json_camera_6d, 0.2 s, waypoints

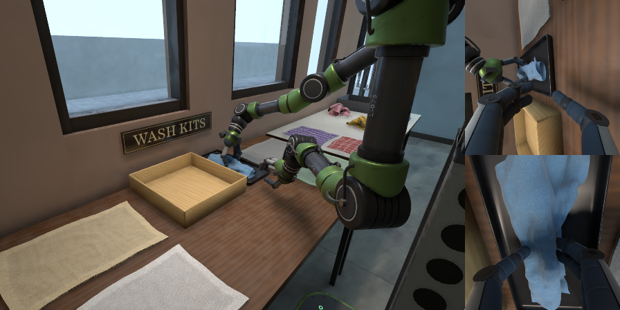R -9 34 1196, -8 93 35, 65 -21 73, 32, tips 0 -28 146, 12 21 147, -12 22 147. L 131 73 1007, -46 14 88, 22 98 -4, 30, tips 0 24 146, 12 -23 147, -12 -23 147. Base. Camera 546, 4 -91 -41
{"right": {"position": [-0.009, 0.034, 1.196], "rotation": [-0.755, -0.285, 0.590, 0.650, -0.215, 0.729], "gripper": 0.032, "thumb": [0.000, -0.028, 0.146], "index": [0.012, 0.021, 0.147], "middle": [-0.012, 0.022, 0.147]}, "left": {"position": [0.131, 0.073, 1.007], "rotation": [0.861, -0.174, 0.479, 0.217, 0.975, -0.037], "gripper": 0.030, "thumb": [0.000, 0.024, 0.146], "index": [0.012, -0.023, 0.147], "middle": [-0.012, -0.023, 0.147]}, "base": [0.000, 0.000, 0.000]}

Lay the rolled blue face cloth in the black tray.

{"right": {"position": [-0.008, 0.035, 1.197], "rotation": [-0.755, -0.284, 0.591, 0.651, -0.219, 0.727], "gripper": 0.028, "thumb": [0.000, -0.029, 0.146], "index": [0.012, 0.015, 0.147], "middle": [-0.012, 0.016, 0.147]}, "left": {"position": [0.131, 0.073, 1.007], "rotation": [0.861, -0.174, 0.479, 0.218, 0.975, -0.037], "gripper": 0.030, "thumb": [0.000, 0.024, 0.146], "index": [0.012, -0.023, 0.147], "middle": [-0.012, -0.023, 0.147]}, "base": [0.000, 0.000, 0.000]}
